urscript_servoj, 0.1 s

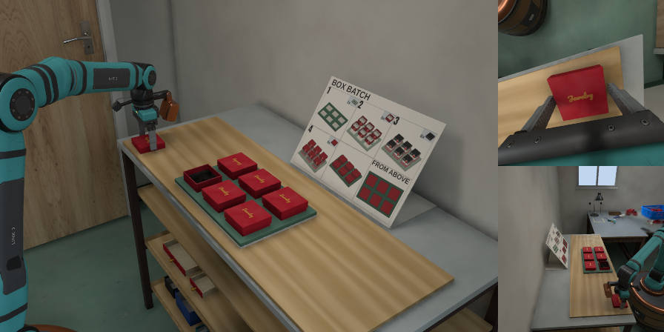R joints -50 14 94 0 72 40, 527 554 33, 0 0 -100, -18 98 0, 98. Camera 348 -932 780, 30 81 -50, 94 -34 0
servoj([-0.8714, 0.2397, 1.6452, -0.0001, 1.2528, 0.6917])
rq_move(28)

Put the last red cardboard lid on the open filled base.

servoj([-0.8710, 0.2396, 1.6444, 0.0001, 1.2549, 0.6912])
rq_move(56)
